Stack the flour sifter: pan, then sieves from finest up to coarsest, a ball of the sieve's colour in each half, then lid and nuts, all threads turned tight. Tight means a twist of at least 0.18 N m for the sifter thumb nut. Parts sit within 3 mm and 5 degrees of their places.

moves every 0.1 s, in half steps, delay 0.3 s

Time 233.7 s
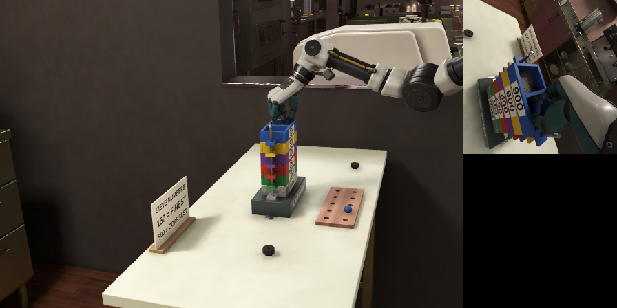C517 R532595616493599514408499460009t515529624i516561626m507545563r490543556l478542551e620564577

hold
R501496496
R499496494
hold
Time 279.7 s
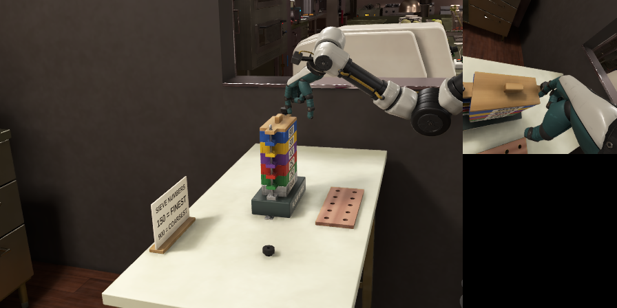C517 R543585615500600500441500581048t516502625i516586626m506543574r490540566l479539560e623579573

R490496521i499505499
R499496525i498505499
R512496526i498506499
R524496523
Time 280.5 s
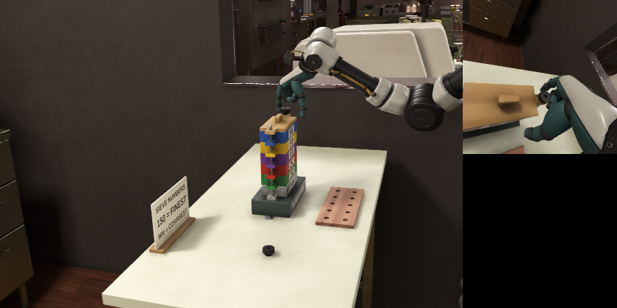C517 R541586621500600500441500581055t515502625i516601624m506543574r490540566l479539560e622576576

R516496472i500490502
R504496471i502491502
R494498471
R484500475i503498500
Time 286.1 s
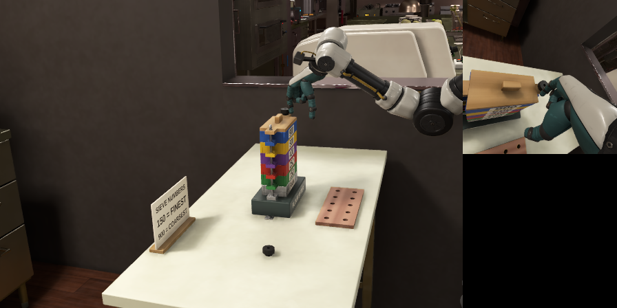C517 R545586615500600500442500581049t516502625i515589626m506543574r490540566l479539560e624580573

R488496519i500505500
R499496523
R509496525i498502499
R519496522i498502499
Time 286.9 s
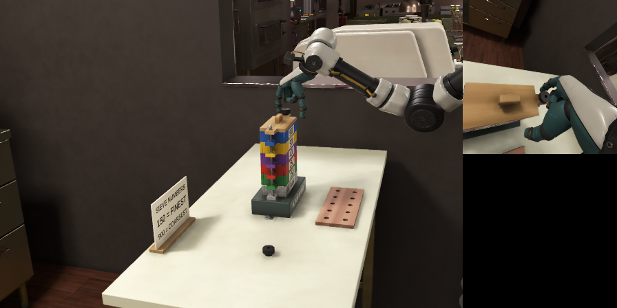C517 R541586621500600500441500580055t515502625i518601624m506543574r490540566l479539560e622577576

R518494471i499488502
R507496468i501489502
R493498469
R486500472
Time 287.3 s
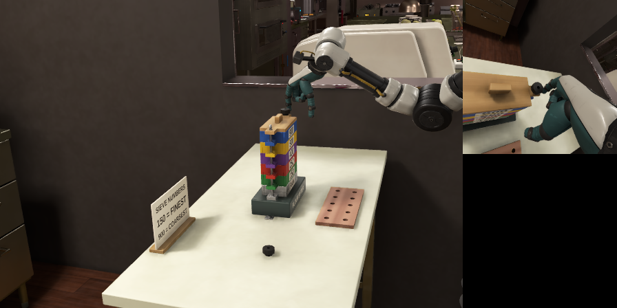C517 R547586620500600500442500581051t515502625i513592625m506543574r490540566l479539560e627578578

R479498480i501503500
R477498489i501505500
R475496497
R479496505i500505499
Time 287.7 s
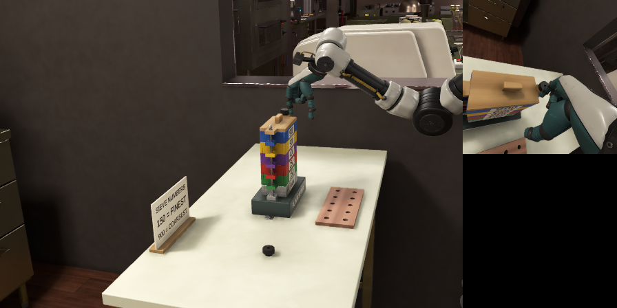C517 R544586615500600500441500581048t516502625i514586626m506543574r490540566l479539560e624580573

R485496516i500506499
R495496524i499507499
R506496527
R517496529i498507499
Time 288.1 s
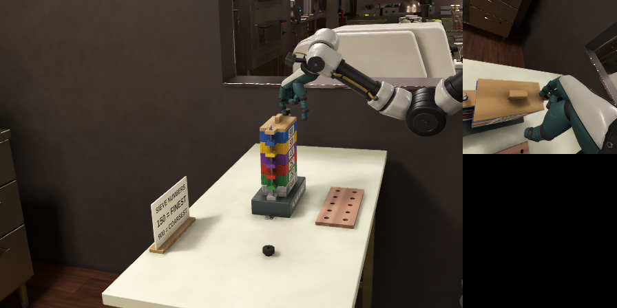C517 R540586616500600500441500581049t516502625i516588626m506543574r490540566l479539560e619578571

R517496533
R511492530
R504476518i497496500
R498464502i499496500
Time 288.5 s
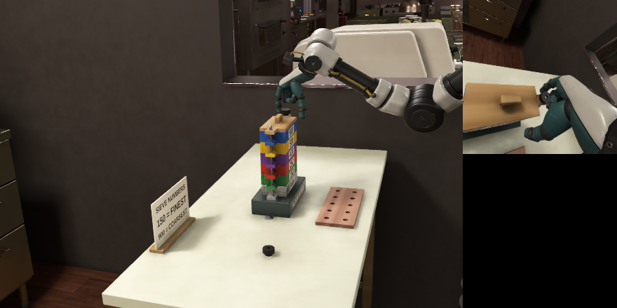C517 R540587621500600500441500581054t515502625i516598625m506543574r490540566l479539560e621576575

R497464495i500496501
R495472495
R495480497
R495486497
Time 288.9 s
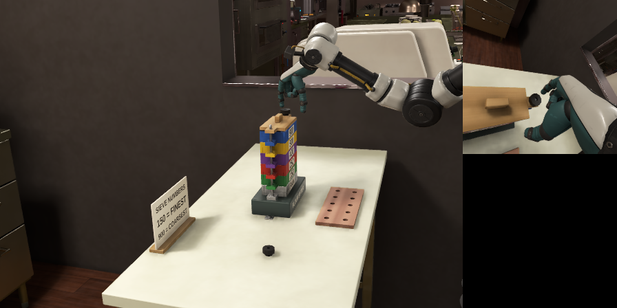C517 R540582624500600500441500581051t515502625i514593625m506543574r490540566l479539560e619573577

R497492497i501500500
hold
hold
hold
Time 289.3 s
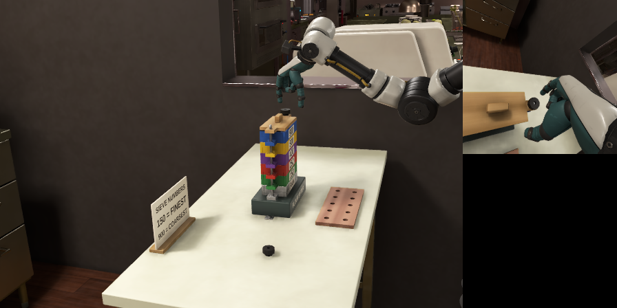C517 R539579624500600500441500581051t515502625i515592626m506543574r490540566l479539560e617572576

R498482480500494500500
R491468459500484500500
R478462429500472500500
R472470410500464500500
R468484403500460500500
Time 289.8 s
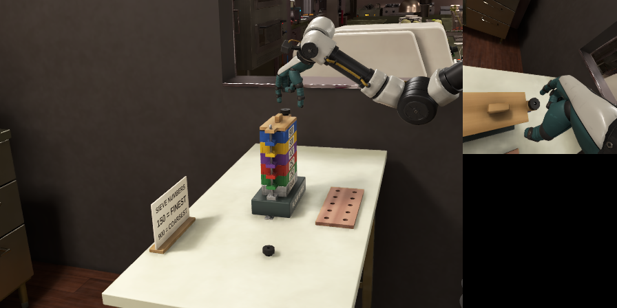C517 R538578622500600500439500579051t516502625i515592626m506543574r490540566l479539560e615572575

R472496408500458500500
R473508416500458500500
R477520421500458500500
R477526425500458500500
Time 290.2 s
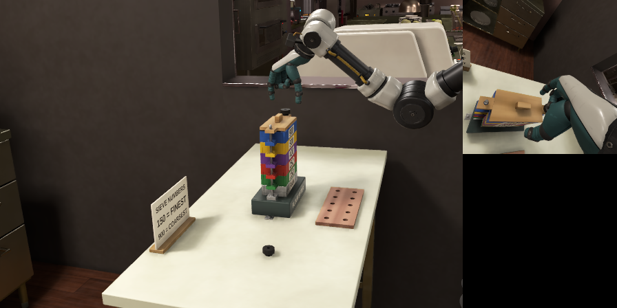C517 R532573604500600500421500562051t516502625i515592626m506543574r490540566l479539560e610574566

R480532429500460500500
R481536432500460500500
R483538434498458500500
R487540439498458500500
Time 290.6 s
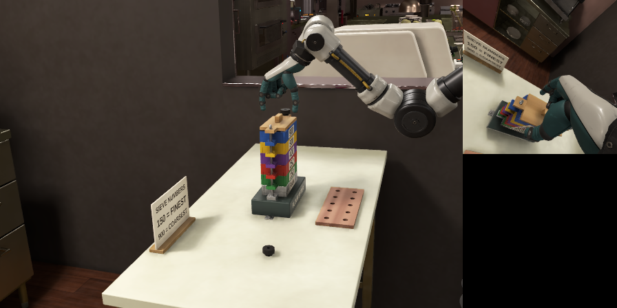C517 R527578589501600501407500536051t516502625i515592626m506543574r490540566l479539560e610578559

R487542441500458502500
R487544441500458502500
R488546443500458500500
R490546445500460500500
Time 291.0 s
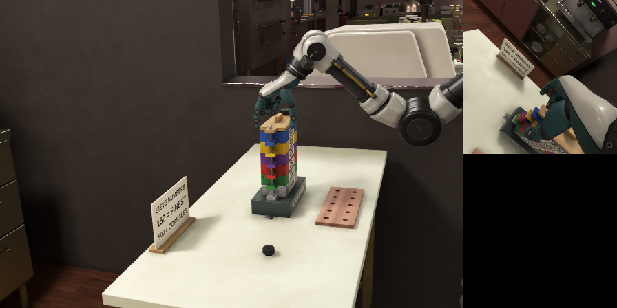C517 R524587577500600500400500508051t516502625i515592626m506543574r490540566l479539560e611582554

R490548445500460500500
R492550444498458500500
R492550444498458500500
R492552444500460500500
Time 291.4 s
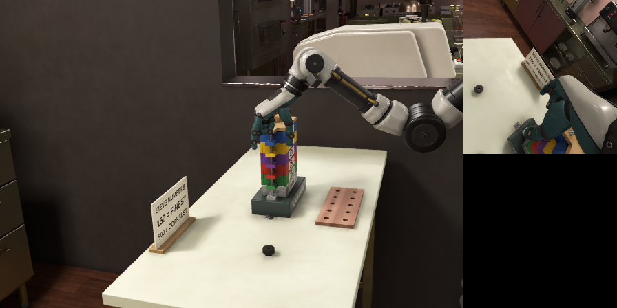C517 R521597566500600501402500479051t516502625i515592626m506543574r490540566l479539560e611584549

R491554442500460500500
R491556442500458500500
R493560440500458502500
R494562438500458502500
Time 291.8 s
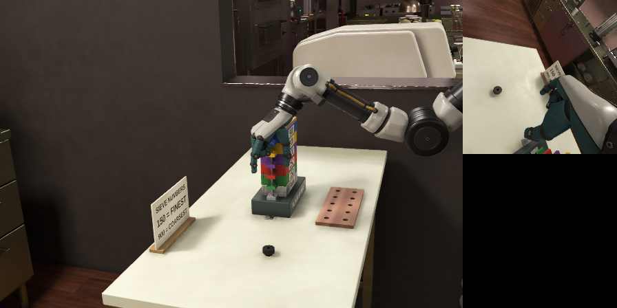C517 R519608555500600500412501452051t516502625i515592626m506543574r490540566l479539560e610584544

R494568436500458500500
R493572432500460500500
R495576431500462500500
R498566443500470500500
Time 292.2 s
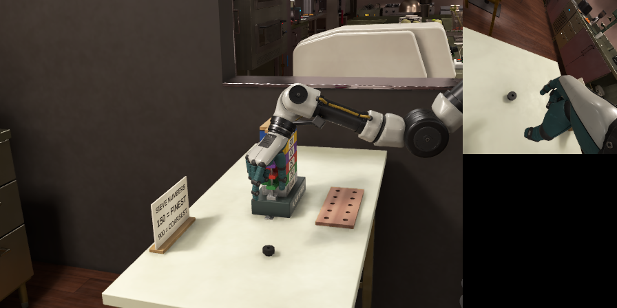C517 R517621543500600500430500428051t516502625i515592626m506543574r490540566l479539560e606582538

R500548461500480502500
R502522481
hold
R502498498500500500500
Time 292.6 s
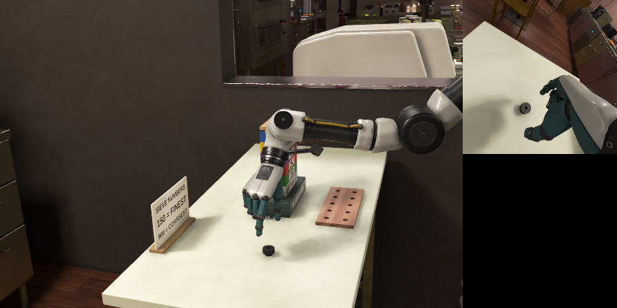C517 R516636531501600500449501414051t516502625i515592626m506543574r490540566l479539560e601578533

hold
hold
hold
R502504498t500511500i500490500
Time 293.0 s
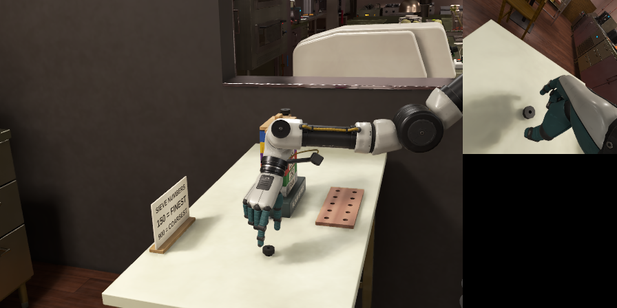C517 R516638529500600500451500413051t516502625i515592626m506543574r490540566l479539560e601577533

R502514498
R502522498t500511500i500490500
R500522498t500509500i500490500
R502522498t500501500i500498500
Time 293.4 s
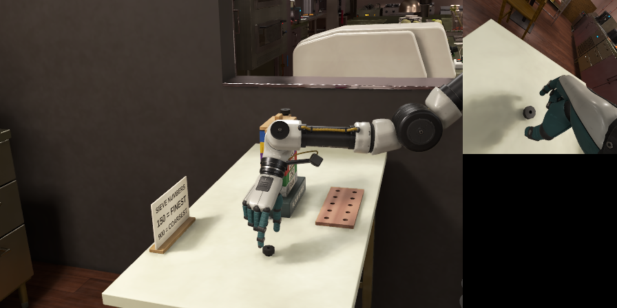C517 R516640529500600500451500413039t516509625i515584626m506543574r490540566l479539560e600577533

R502520500t500507499i500493499m500500498r500500498l500500498
R502520500t500502500i500497500m500501500r499500500l501500500
R502518500t500503500i500497500
Rt500503500i500495500m500500501r500500501l500500501
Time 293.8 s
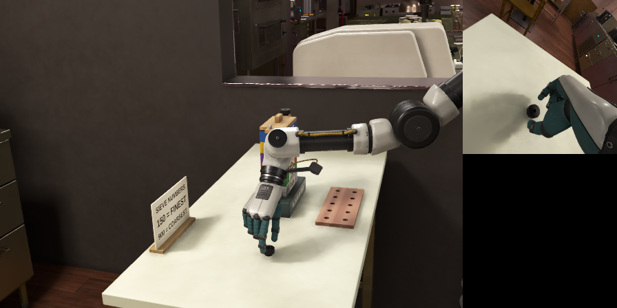C517 R516645529500600500451500413029t516516625i515577626m506543574r490540566l479539559e599575533

R503502497t500501500i499500500
Ri500501500
Ri500502500
R502496498
